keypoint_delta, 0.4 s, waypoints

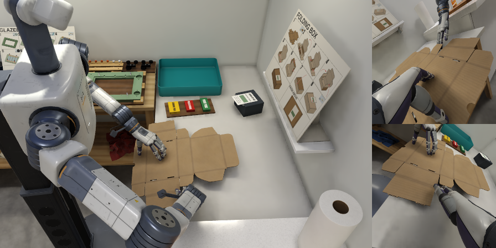R 1 1041 618, -12 98 -14, 12 16 98, 30, tips 56 104 75, 26 143 97, 4 154 102, -17 145 98, -40 122 87. L -153 1042 900, 17 97 -17, -88 23 41, 96, tips 16 13 123, 21 -102 125, 4 -106 125, -13 -107 122, -28 -104 102. Base. Camera 1854, 1 68 73, 100 -1 0

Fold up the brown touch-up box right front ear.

R501500500499500495500501504t500500500i500500500m500500500r500500500l500501498 L525498489451482522457531520t499499500i500496499m500500500 B500500500
